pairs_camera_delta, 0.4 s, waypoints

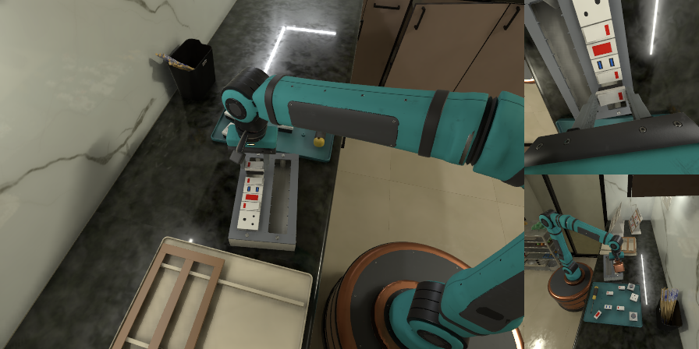R -19 -26 737, 3 57 82, -99 -6 8, 49. Base. Camera 692, -3 -57 -82

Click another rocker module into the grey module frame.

position x=-1 y=+7 z=+10 rotation rx=+0.0 ry=+0.3 rz=+0.4 grip=-10 | base forward=+0 left=+0 turn_left=+0.0
